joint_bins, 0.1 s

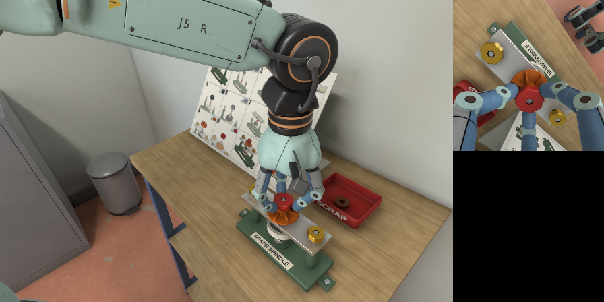R joints 25 14 88 5 68 -136, 442 -200 136, 0 0 -100, -32 95 1, 31, tips 0 -23 148, 21 12 147, -20 12 148. Torso joints 173. Base. Camera 183 -404 486, 47 65 -59, 77 -63 -9

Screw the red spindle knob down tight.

128 128 128 127 128 173 25 128 130 127 125 126 126 131 126 126 128 128 128 128
